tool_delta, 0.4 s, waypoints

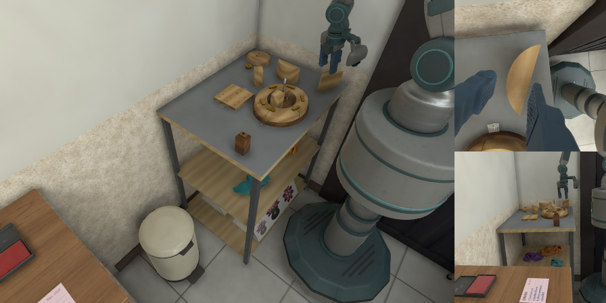R 422 601 979, 20 97 10, 44 0 -90, 46. Base. Camera 705, 0 75 67, 100 0 0

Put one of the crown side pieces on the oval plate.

R491498539500500501500 B500500500
